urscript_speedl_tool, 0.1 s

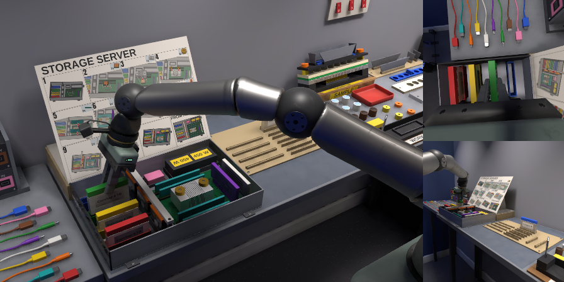R -213 730 842, -28 94 -19, -53 1 85, 15. Camera 825, 2 57 82, 100 -4 0

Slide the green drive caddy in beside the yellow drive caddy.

speedl(in_tool([-0.005, 0.001, 0.029, 0.00, 0.00, 0.00]), a=5)
rq_move(255)
